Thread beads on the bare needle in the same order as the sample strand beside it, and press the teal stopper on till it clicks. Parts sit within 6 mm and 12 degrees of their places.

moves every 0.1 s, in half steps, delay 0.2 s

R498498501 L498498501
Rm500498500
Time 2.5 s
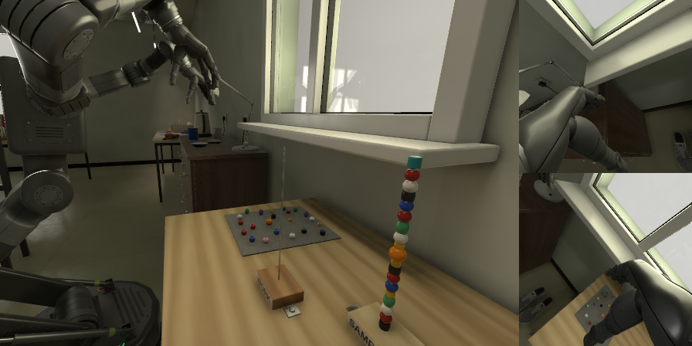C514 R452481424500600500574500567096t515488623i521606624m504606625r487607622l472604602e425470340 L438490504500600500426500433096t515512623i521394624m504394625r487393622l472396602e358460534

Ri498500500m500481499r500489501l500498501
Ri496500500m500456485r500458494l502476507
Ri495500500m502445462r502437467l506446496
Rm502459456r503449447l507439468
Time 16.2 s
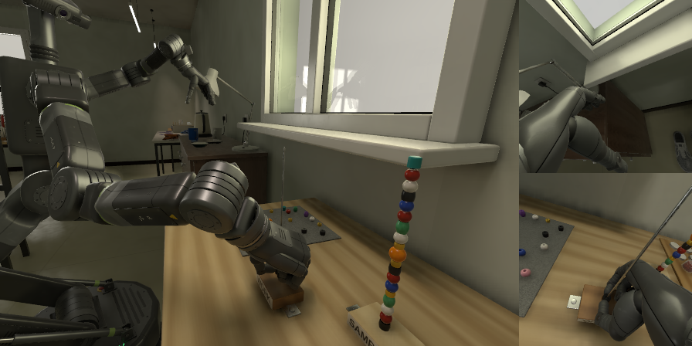C514 R510572340496594533599501510003t518533606i518558608m507544567r490542560l478540555e419540352 L438490504500600500426500433096t515512623i521394624m504394625r487393622l472396602e357460535

hold
hold
R498496501i501497498
R497496495t499500500i500499500
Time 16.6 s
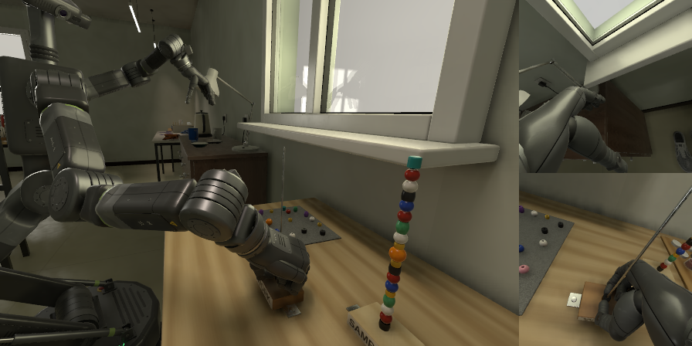C514 R510575340496595532599500510003t518533606i518558608m507544567r490542560l478540555e419540353 L438490504500600500426500433096t515512623i521394624m504394625r487393622l472396602e357460535

R492492477t500499500i500501500
R479488462t500498500i500501500
R444484461t500497500i500501499
R413480476t500496500i499505499m500500501r500500501l500500501
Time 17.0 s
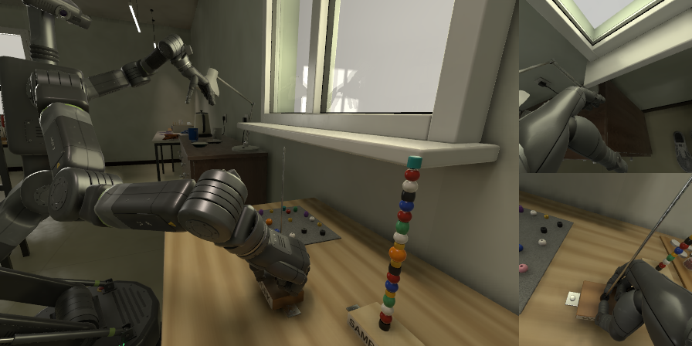C514 R510575338496595532599500510004t518533606i518559609m507544568r490542560l478540555e419539352 L438490504500600500426500433096t515512623i521394624m504394625r487393622l472396602e357460535

R402482512t499491501i498510499m500500504r500500502l500500502
R412486550t499494501i499509500m500500505
R444492585498498501500t499497500m500500505r500500502l500500502
R479496607r500500502
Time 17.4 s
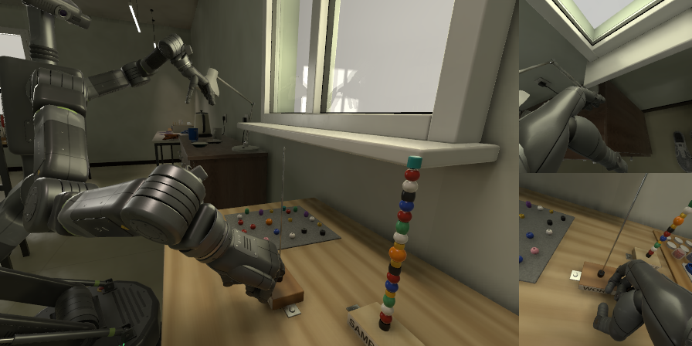C514 R495571333497595532600500510012t518527607i518564608m507544569r490542561l478540556e408545349 L438490504500600500426500433096t515512623i521394624m504394625r487393622l472396602e357460535

R501496620l500500502
R509496618r500500502
R511494617500500500500l501500501
R511492617r500499501l501499501
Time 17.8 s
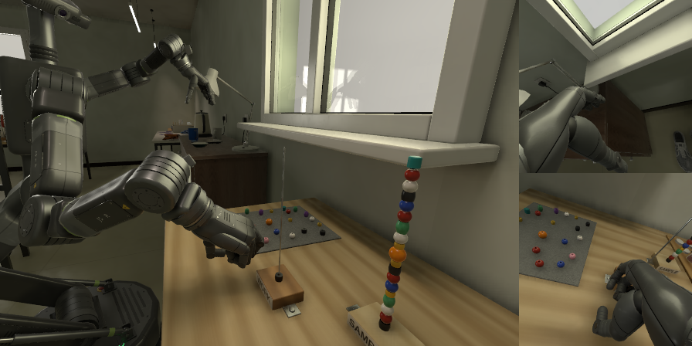C514 R489571353497595531599500511017t517524607i517570608m507544574r490542563l478540558e399555357 L438490504500600500426500433096t515512623i521394624m504394625r487393622l472396602e357460535

R510492615
R512494613r500499501
R510498601
R508502585
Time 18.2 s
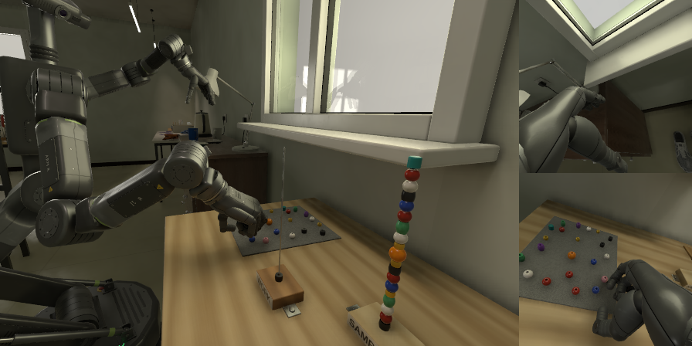C514 R491570377497595531599500510017t517524607i517570608m507544574r490541565l479539559e400560364 L438490504500600500426500433096t515512623i521394624m504394625r487393622l472396602e358460534

R505510559
R502512537
R500510516
hold
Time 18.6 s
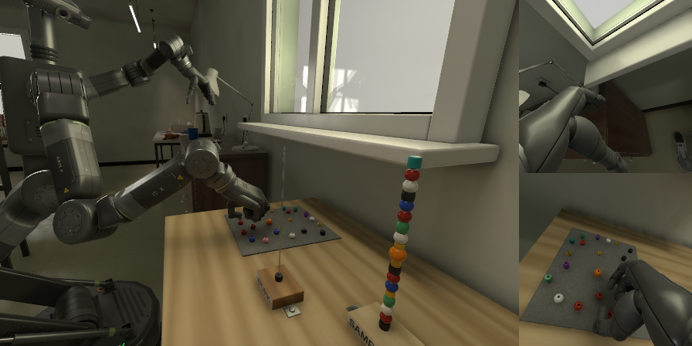C514 R493571394496595531599500511017t517524607i517570608m507544574r490541566l479539559e403562371 L438490504500600500426500433096t515512623i521394624m504394625r487393622l472396602e358460534

hold
hold
R510516499t501505500i501495500
R520534497
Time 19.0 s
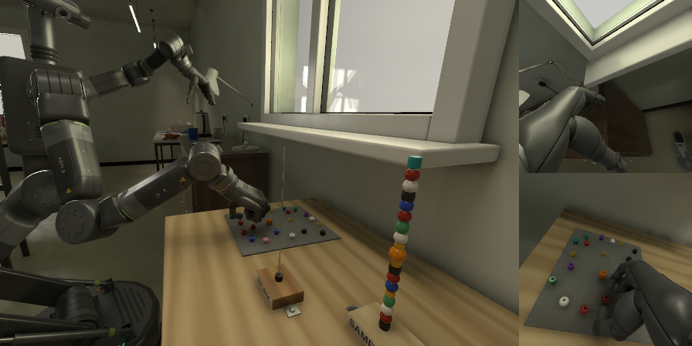C514 R494572396497595531599500511017t517524607i517570608m507544574r490541566l479539559e403562372 L438490504500600500426500433096t515512623i521394624m504394625r487393622l472396602e358460534

R516538498i500495500
R504526501i500495500
R498514501t500501500i500495500
R498504501t500502500i501495500
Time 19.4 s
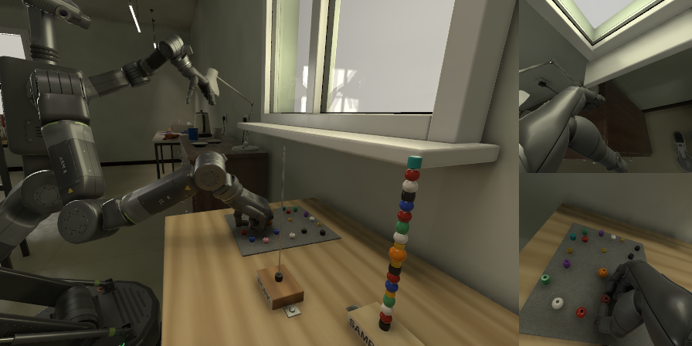C514 R497579396496595531599500511010t518529607i518564608m507544574r490541566l479539559e403563373 L438490504500600500426500433096t515512623i521394624m504394625r487393622l472396602e358460534

Rt500503500i501495500
Rt500504500i501495500
Rt500500499i500499499
Rt500501498i500498498m500500498r500500499l500500498
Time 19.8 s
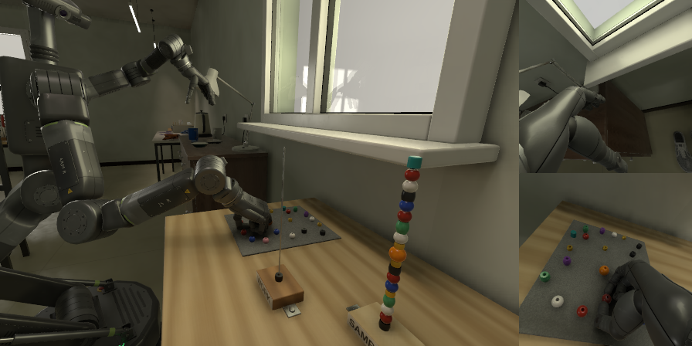C514 R497580396497595531599500511005t518531607i519559608m507544574r490541566l479539559e402563374 L438490504500600500426500433096t515512623i521394624m504394625r487393622l472396602e358460534

Rm500500497r500500497
R498496501t500503499i500497499m500500497l501500497
R498486499m500500497r500500497
R499472498m500500497r500500497l500501498e511496501
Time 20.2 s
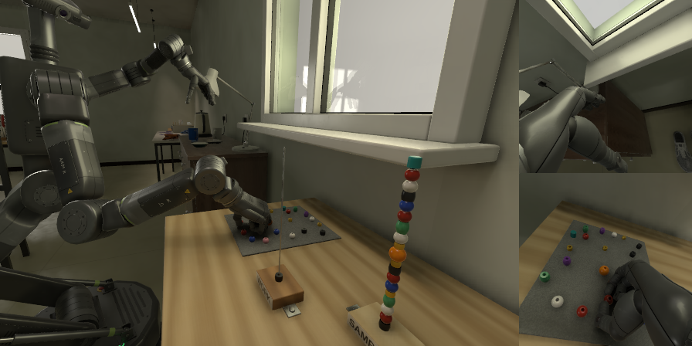C514 R497580396497595531599500511004t518532605i519557607m507544572r490541564l479539558e402563374 L438490504500600500426500433096t515512623i521394624m504394625r487393622l472396602e358460534

R506448490t500502500i500498500m500500497l500501498e524488496
R511428480t500502500i500498500r499501498
R518418466t500501501i500499501m499500506r499500505l500499504
R513442472t500504501i500496501r500499506l500499505
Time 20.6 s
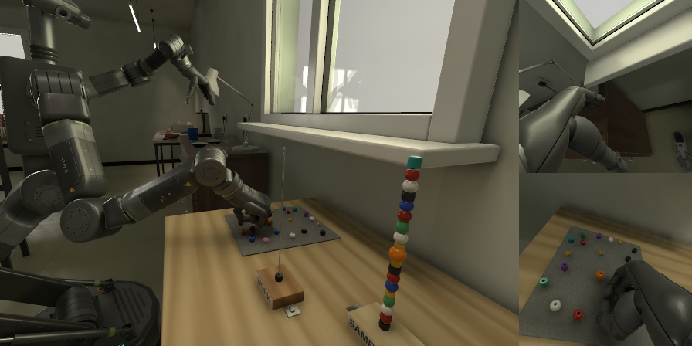C514 R498573395497595531599500510000t518534606i519555607m507544568r491541561l479540555e404562373 L438490504500600500426500433096t515512623i521394624m504394625r487393622l472396602e358460534

R505474486t500505501
hold
Rt500504500
R493502504t500498499i499506499
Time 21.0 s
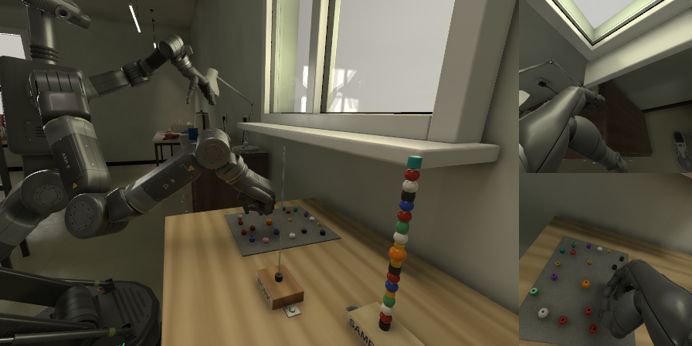C514 R500564390496595531599500511000t518538607i519552608m506543574r490540566l479539560e411558370 L438490504500600500426500433096t515512623i521394624m504394625r487393622l472396602e358460534

R480516511t500492499i499511499
R470530518t499486500i498516499
R466538521t499487502
R472534518i499507500
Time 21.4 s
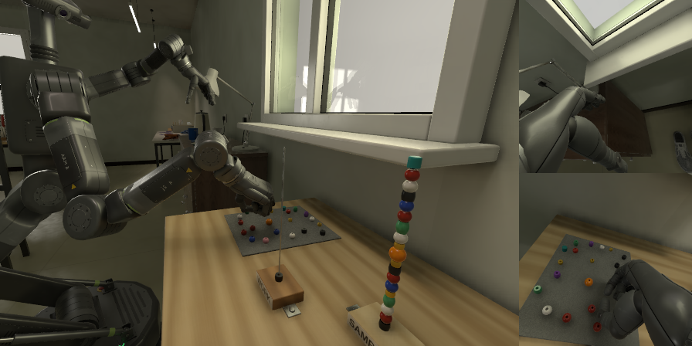C514 R498567392496595531599500511002t518535606i518560607m506544574r490540566l479539560e409559370 L438490504500600500426500433096t515512623i521394624m504394625r487393622l472396602e357460534

R484518509t500497499
Rt500499499
R498498501
hold
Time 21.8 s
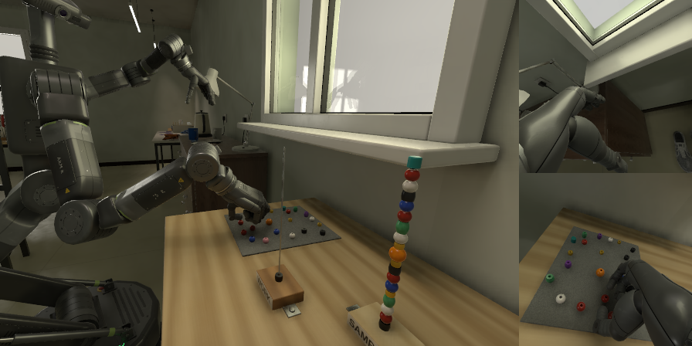C514 R493572394497595531599500510017t517525607i517569607m506544574r490540566l479539560e402562372 L438490504500600500426500433096t515512623i521394624m504394625r487393622l472396602e358460534

hold
R511516501t500501500i500499500
R521534501t501505500i501495500
R518538499
R506526498i500495500
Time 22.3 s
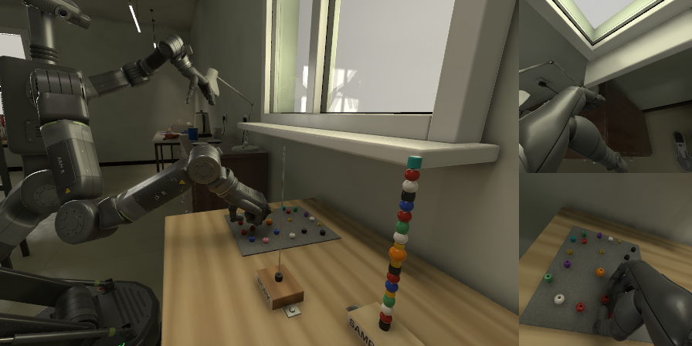C514 R495575395496595531599500511017t517525607i517569608m506544574r490540566l479539560e402562372 L438490504500600500426500433096t515512623i521394624m504394625r487393622l472396602e358460534

R498512501t500502500i500495500
R496504501i500495500
Rt500502500i501495500
Rt500503500i501495500
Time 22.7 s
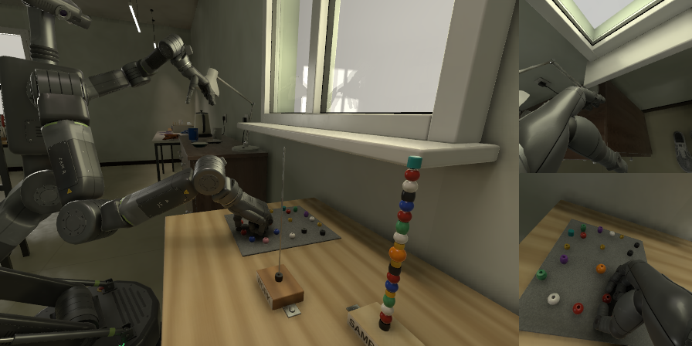C514 R497580394496595531599500511009t518530607i518563608m506544574r490540566l479539560e402563373 L438490504500600500426500433096t515512623i521394624m504394625r487393622l472396602e358460534

Rt500504500i501495500
Rt500500499i500499500
Rt500501498i500498498m500500499r500500499l500500499
R500496500m500500497r500500497l500500497
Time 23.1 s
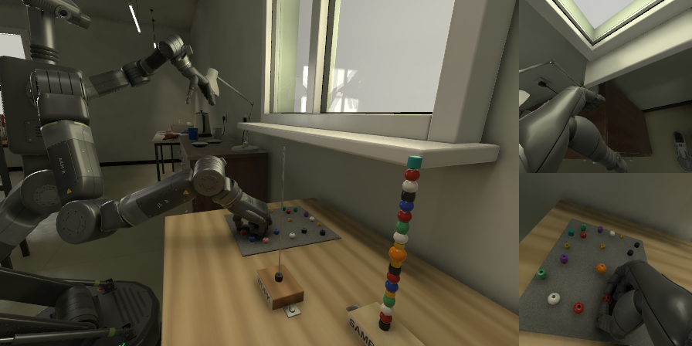C514 R497580394497595531599500511004t517532607i519558609m506544574r490540566l479539560e402563373 L438490504500600500426500433096t515512623i521394624m504394625r487393622l472396602e358460534

R500486500t500503499i500497499
R499472498m500500497r500500497l501500497
R500448494m500500497r500500497l501501498
R505424486t500501500i500498500r500501498
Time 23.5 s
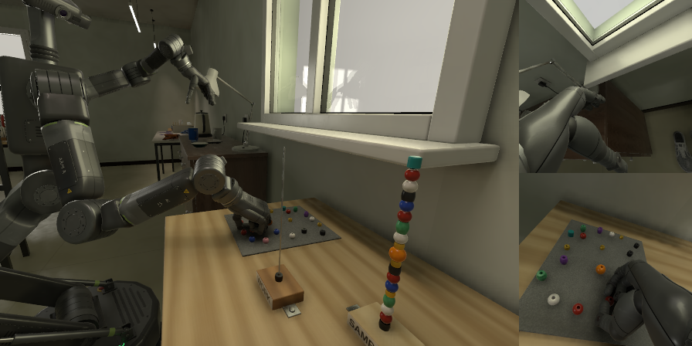C514 R497579394496595531599500511002t517533605i519556607m506544571r490540564l478539557e402563373 L438490504500600500426500433096t515512623i521394624m504394625r487393622l472396602e358460534

R510412477t500504501i500496501m500500504r500500504l500500504
R507438481l500499504
Rt500504501i500497500
R498496501t500503500
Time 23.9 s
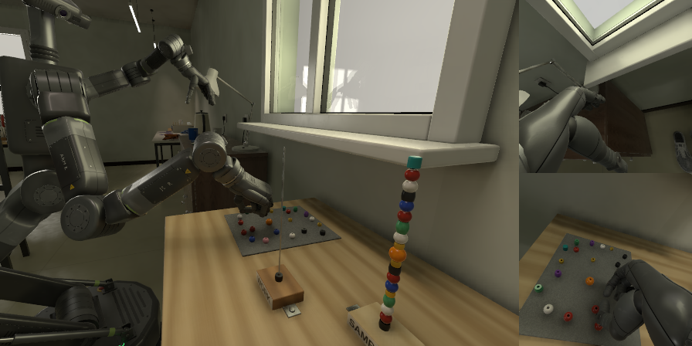C514 R498564391497595531599500510000t517536606i519553608m506543571r491540564l479539558e408559370 L438490504500600500426500433096t515512623i521394624m504394625r487393622l472396602e358460534

Rt500501500i500503500
R495504503498504501500t500494500i499509500
R488512507498508499500t500488501i498514500
R484518510496514499500t499486501i498514499
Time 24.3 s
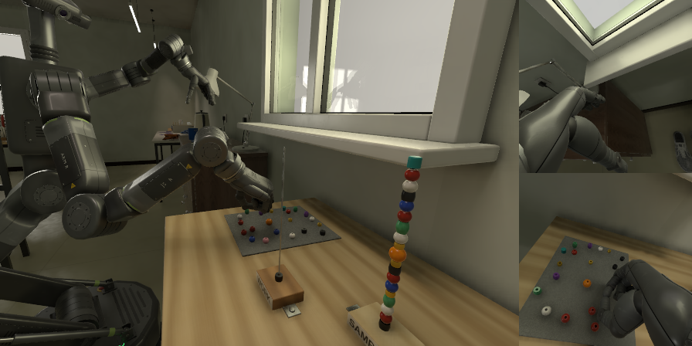C514 R499563391497595531599500510000t517539606i519554608m506544574r491540566l479539559e410558369 L438490504500600500426500433096t515512623i521394624m504394625r487393622l472396602e358460534

R484518510494520500500i499509500
R484516510492526500500t500496499
R482518511490528501500i500501500
R484520510492522500500
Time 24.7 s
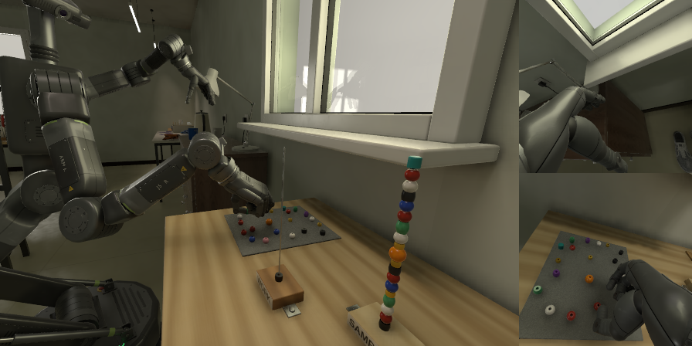C514 R496567392500596528600500499017t517525607i517569608m506544574r491540566l479539559e406561371 L438490504500600500426500433096t515512623i521394624m504394625r487393622l472396602e358460534

R488522509494514500500
R493516506
R496506501498502501500
R498498501
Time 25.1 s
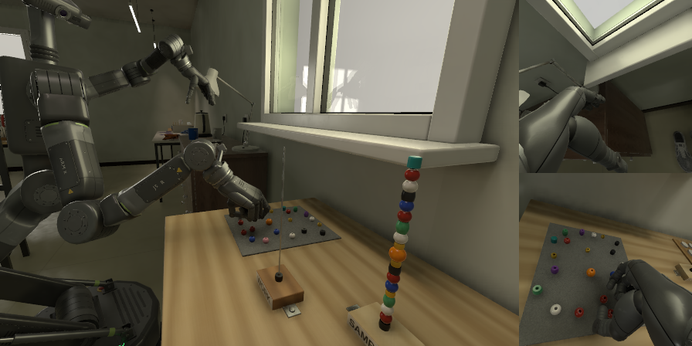C514 R494572394504597522599500485017t517525606i517569608m506544574r491540566l479539559e401564375 L438490504500600500426500433096t515512623i521394624m504394625r487393622l472396602e358460534

hold
hold
hold
R509518494
R519536487
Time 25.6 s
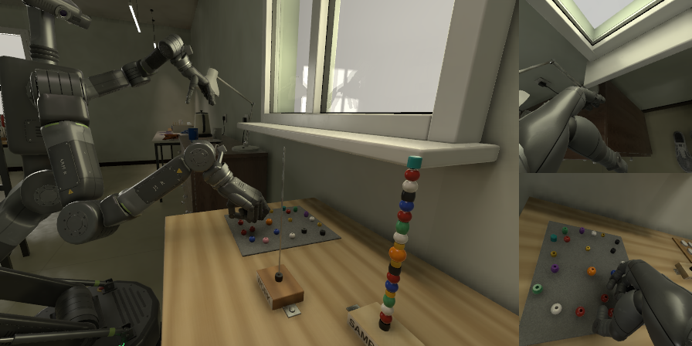C514 R494572394503598522599500485017t517525606i517569608m506544574r491540566l479539559e401564375 L438490504500600500426500433096t515512623i521394624m504394625r487393622l472396602e358460534

R516538490
R505524497
R498514501
R498506501
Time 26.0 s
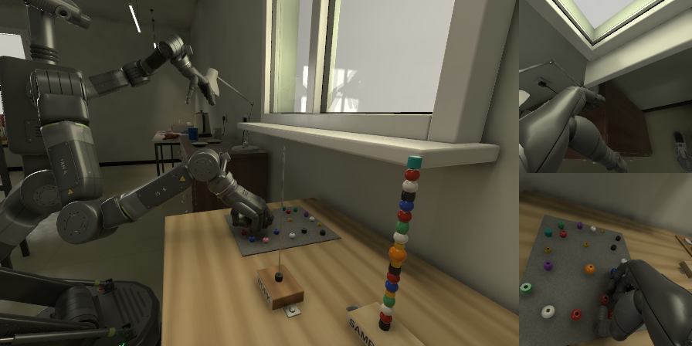C514 R496578392503598522599500485017t517525606i517569608m506544574r491540566l479539559e400564375 L438490504500600500426500433096t515512623i521394624m504394625r487393622l472396602e358460534

hold
hold
hold
Rt500505500i500495500
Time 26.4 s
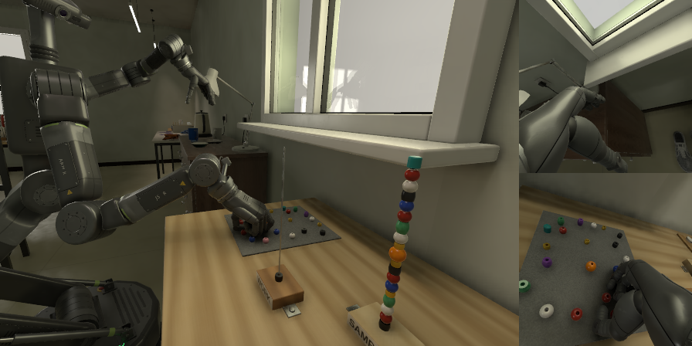C514 R497580392503598522599500485017t517525606i517569608m506544574r491540566l479539559e400565376 L438490504500600500426500433096t515512623i521394624m504394625r487393622l472396602e358460534

hold
Ri500495500
Ri500495500
Rt500501500i500495500
Rt500502500i500495500
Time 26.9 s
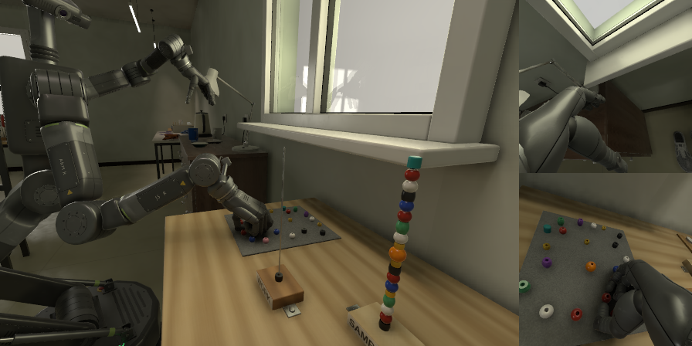C514 R497580392503598522599500485010t517529606i518564608m506544574r491540566l479539559e400565376 L438490504500600500426500433096t515512623i521394624m504394625r487393622l472396602e358460534

Rt500503500i500495500
Rt500504500i500495500
Rt500501500i500499499
Rt501501499i501498498m500500499r500501499l500500499
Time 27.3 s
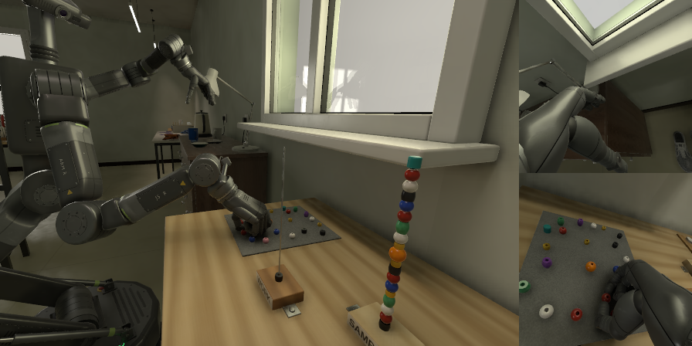C514 R497580392503598522599500485005t517532606i518559608m506544574r491540566l479539559e400565376 L438490504500600500426500433096t515512623i521394624m504394625r487393622l472396602e358460534

Ri501497497m500500497r500500497l500500498
Rt501503498i501496498l501500497
Ri500496499m500500497r500500497
Rt500502499m500500497r500500497l501500497
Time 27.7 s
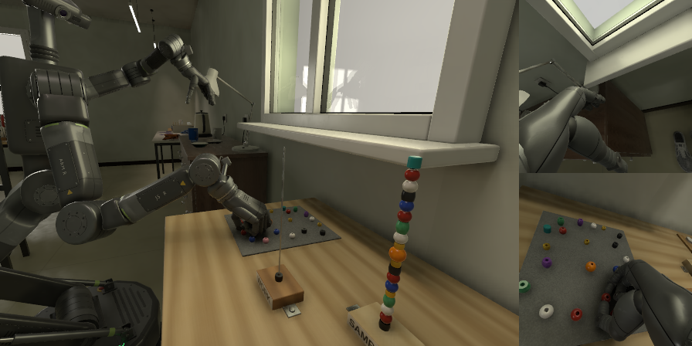C514 R497580392503598522599500485004t518532606i519559607m506544572r491540564l479539558e400565376 L438490504500600500426500433096t515512623i521394624m504394625r487393622l472396602e358460534

Rm500500497
Rm500500497r499501498l500501498
hold
R498492501
